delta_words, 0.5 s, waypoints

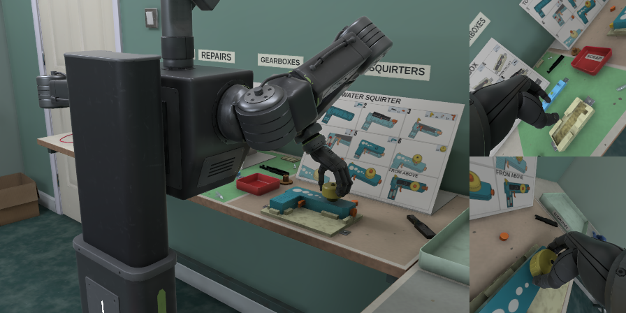R 256 449 1193, 0 100 0, 85 0 -52, 46, tips 14 10 105, 18 68 106, 3 69 106, -11 63 102, -23 63 92. L -128 386 1462, 0 100 0, -84 0 -55, 13, tips 13 -21 104, 13 -58 105, 6 -36 62, -9 -33 55, -18 -33 50. Base. Camera 1323, 0 29 96, 100 1 0

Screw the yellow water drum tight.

R left 1 down 1 tipaway 0 open 15t499489500i500510500m500509500r500512500l500512500 L right 0 open 1i500500500m500500500r500500500l500500500 B500500500
